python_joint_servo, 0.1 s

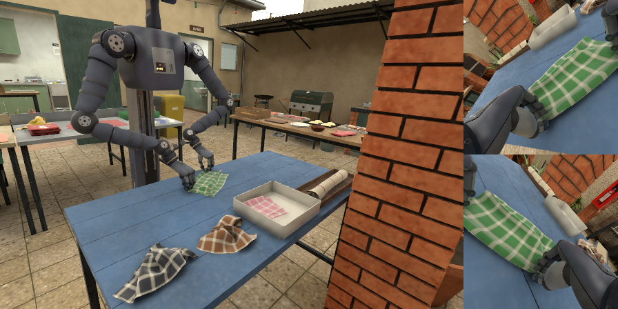R joints 5 30 -66 95 -20 -41 59, 339 -59 17, 7 4 -100, 90 43 8, 4, tips 15 34 126, 21 51 125, 4 54 126, -13 52 122, -28 54 110. L joints 27 33 -113 102 -20 -85 129, 257 147 17, 7 1 -100, -96 -28 -7, 9, tips 14 -32 125, 21 -56 126, 4 -55 126, -12 -52 122, -27 -55 110. Torso joints 923. Base. Camera 1106 -740 529, -57 75 -32, 79 62 4
right.servo_j([0.082, 0.520, -1.152, 1.651, -0.350, -0.709, 1.037])
right.gripper.move(0.004)
right.move_thumb(0.015, 0.034, 0.126)
right.move_index(0.021, 0.051, 0.125)
right.move_middle(0.004, 0.054, 0.126)
right.move_ring(-0.013, 0.052, 0.122)
right.move_little(-0.028, 0.054, 0.110)
left.servo_j([0.467, 0.583, -1.964, 1.774, -0.357, -1.492, 2.246])
left.gripper.move(0.009)
left.move_thumb(0.014, -0.032, 0.125)
left.move_index(0.021, -0.056, 0.126)
left.move_middle(0.004, -0.055, 0.126)
left.move_ring(-0.012, -0.052, 0.122)
left.move_little(-0.027, -0.055, 0.110)
torso.move(0.923)
base.move(0.000, 0.000, 0.000)

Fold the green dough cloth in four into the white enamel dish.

right.servo_j([0.081, 0.515, -1.151, 1.640, -0.357, -0.705, 1.040])
right.gripper.move(0.000)
right.move_thumb(0.015, 0.043, 0.124)
right.move_index(0.021, 0.047, 0.125)
right.move_middle(0.004, 0.049, 0.125)
right.move_ring(-0.013, 0.047, 0.121)
right.move_little(-0.027, 0.049, 0.110)
left.servo_j([0.466, 0.581, -1.964, 1.766, -0.357, -1.489, 2.248])
left.gripper.move(0.000)
left.move_thumb(0.015, -0.039, 0.124)
left.move_index(0.021, -0.050, 0.125)
left.move_middle(0.004, -0.051, 0.125)
left.move_ring(-0.013, -0.047, 0.122)
left.move_little(-0.027, -0.049, 0.110)
